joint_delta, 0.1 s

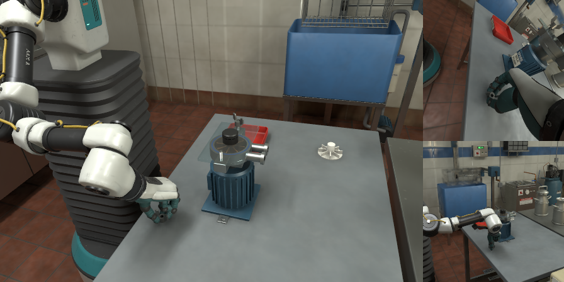R joints 16 44 82 76 -82 -66, 447 -420 16, 0 0 -100, 50 86 0, 10, tips 15 33 124, 24 56 126, 6 59 126, -10 43 56, -22 41 51. Torso joints 340. Base. Camera 745 -889 552, -27 80 -53, 96 29 -6

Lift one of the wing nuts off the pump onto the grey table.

R499501501500500501506t500496500i500504500m500504500r500500500l500500500 B500500500
